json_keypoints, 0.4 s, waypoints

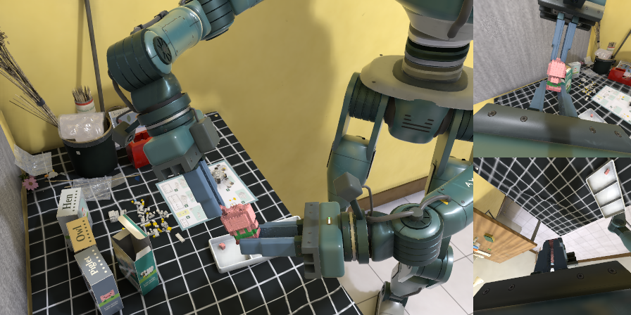R 592 -275 265, 16 51 -85, -94 -17 -28, 7. L 595 -219 223, 23 -95 -21, -95 -17 -28, 24. Camera 936 -106 665, -72 -28 -64, -37 93 0
{"right": {"points": [572.4, -335.7, 366.6, 604.9, -272.7, 268.8, 579.2, -277.2, 261.2]}, "left": {"points": [567.2, -104.6, 248.5, 574.4, -222.2, 217.0, 615.6, -214.9, 229.2]}}

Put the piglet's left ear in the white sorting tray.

{"right": {"points": [566.3, -348.3, 386.9, 595.7, -287.0, 287.5, 576.5, -290.2, 282.0]}, "left": {"points": [567.2, -104.4, 248.5, 585.7, -220.0, 220.5, 604.6, -216.6, 226.1]}}
